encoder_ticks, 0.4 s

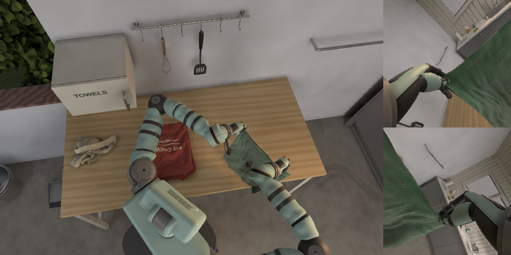R joints 100 48 -79 112 87 -114 120, 510 -95 1275, 30 -26 -92, 95 0 31, 0, tips 13 33 105, 19 44 106, 4 32 101. L joints 79 63 -59 125 78 -103 111, 487 147 1265, 31 0 -95, -95 0 -31, 0, tips 18 -58 97, 17 -67 105, 5 -27 98. Torso joints 401. Base. Camera -15 -136 2335, 29 36 -89, 78 -63 0
3189,2597,1146,3324,3041,746,3414,0,13,33,105,19,44,106,4,32,101,2945,2762,1382,3474,2939,873,3310,0,18,-58,97,17,-67,105,5,-27,98,401,0,0,2048

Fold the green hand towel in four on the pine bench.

3216,2605,1137,3328,3059,751,3414,0,18,71,82,13,16,90,4,28,98,2960,2767,1390,3477,2959,863,3313,0,18,-74,84,17,-48,101,5,-27,98,386,0,0,2048
